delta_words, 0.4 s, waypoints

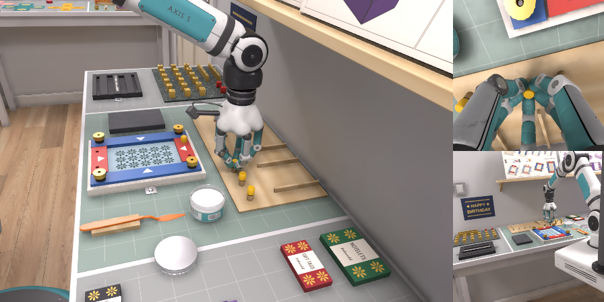R 46 427 622, 0 100 0, 77 0 64, 14, tips 0 -14 147, 14 -5 147, 9 13 148, -9 12 148, -14 -4 147. Base. Camera 462, 3 55 84, 100 -6 0

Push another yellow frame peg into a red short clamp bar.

R left 1 up 2 tipaway 0 open 5t500526480i466511469m478470468r522470468l535511469 B500500499
